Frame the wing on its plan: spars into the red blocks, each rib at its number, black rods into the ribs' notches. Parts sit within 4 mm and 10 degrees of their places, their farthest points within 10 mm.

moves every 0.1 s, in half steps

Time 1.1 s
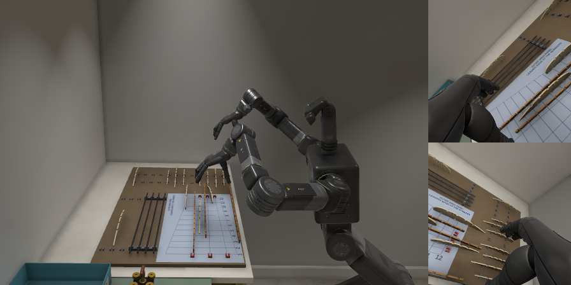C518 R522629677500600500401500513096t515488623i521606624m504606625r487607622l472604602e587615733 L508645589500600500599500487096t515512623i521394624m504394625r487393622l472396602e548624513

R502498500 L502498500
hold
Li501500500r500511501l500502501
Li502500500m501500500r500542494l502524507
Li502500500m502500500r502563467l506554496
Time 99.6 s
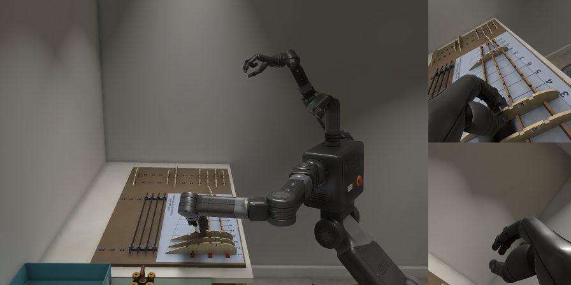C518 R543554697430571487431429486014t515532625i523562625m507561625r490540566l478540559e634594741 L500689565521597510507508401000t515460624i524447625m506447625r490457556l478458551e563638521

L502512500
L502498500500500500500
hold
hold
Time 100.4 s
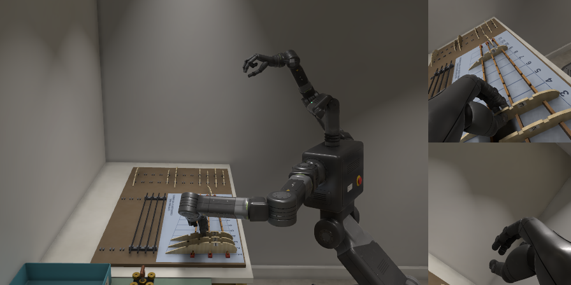C518 R543553697430571487431429486014t515532625i523562625m507561625r490540566l478540559e634594741 L500690564521597509507508401000t515460624i525447625m506447625r490457556l478458551e563638521

L502498498502498500500t503469484i495517492m499517489
L504502498502498502500t504468483m500518489
L502506498502498504500m501518489
L504508500i496517492
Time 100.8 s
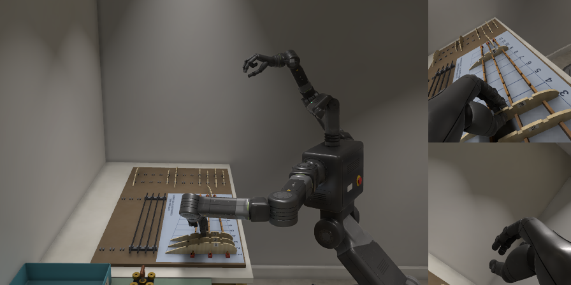C518 R543553697430571487431429486014t515532625i523562625m507561625r490540566l478540559e634594741 L501690564520597511508510401000t515460623i523447625m506447625r490457556l478458551e564638521

L502512500
hold
L506506500
L506502500m498516490
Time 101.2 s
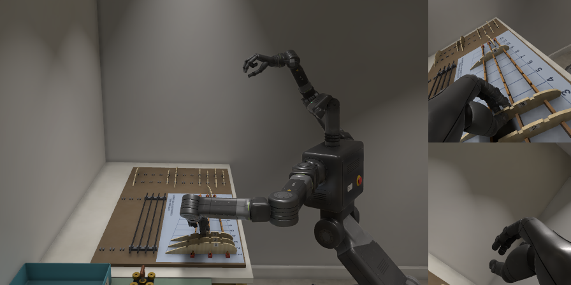C518 R543554697430571487431429487014t515532625i523562625m507561625r490540566l478540559e634594741 L500690564519598511508510401000t516460624i528449625m507448625r490457556l478458551e564638521

hold
hold
R504498502
Li491517492
L504502500t503469484m498516491
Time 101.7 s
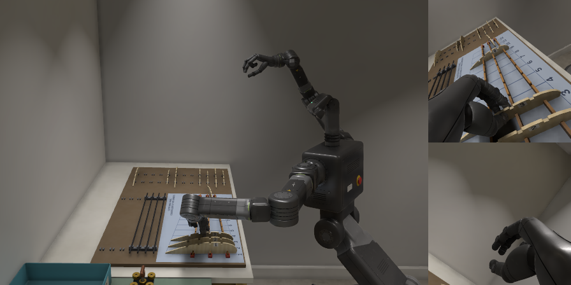C518 R543554697430571487431429486014t515532625i523562625m507561625r490540566l478540559e634594741 L500690564519598511508510401000t516460624i527448625m506447625r490457556l478458551e564638521

Lt501484494i496508497m499508496
L502500500t501500500i503501500m499500500
Lt501501500i503500500m499499500
L504498500t501502499i502499499m500499499
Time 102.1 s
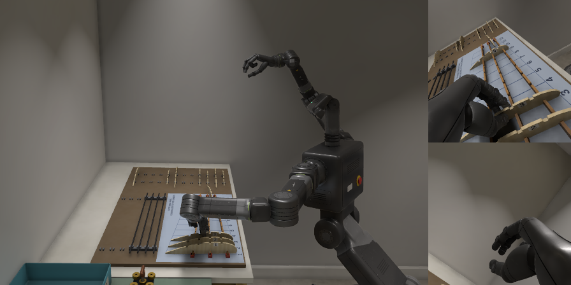C518 R543554697430571487431429486014t515532625i523562625m507561625r490540566l478540559e634594741 L501690564519598511508510401001t516462624i528447626m506446626r490457556l478458551e564638521

Lt500502499i501498499m500498499
L504494500t500503500i501497499m500497500
L502494502t500505501i499492500m500494501r500500503l500501501
L502494502t500504501i498494500r500502506l501502505
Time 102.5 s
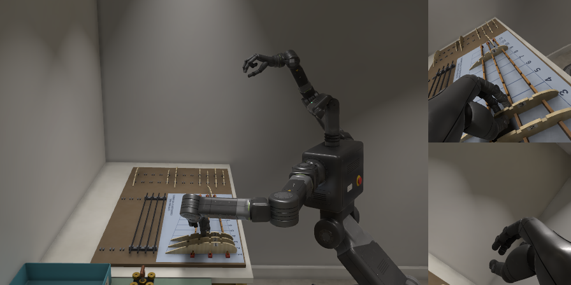C518 R543554697430571487431429486014t515532625i523562625m507561625r490540566l478540559e634594741 L501690564519598511508510401008t516466624i529443625m506442625r490457557l478458551e565638521

L500490502i496496501r500501504l500502504
L500482502r500503504l501502504
L498464512500496500500i498500500r500502504l500501504
L494444528500492500500i499500500
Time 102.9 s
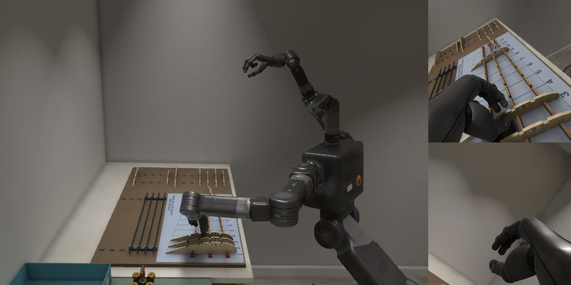C518 R543554697430571487431429486014t515532625i523562625m507561625r490540566l478540559e634594741 L501687565519598511508510401014t516468624i525439626m506439626r490460563l479461557e565638521

L485440560500482500500t499500500i499500500l500500503
L473452598500472500500r500499502
L465470628500462500500
L463478638500458500500
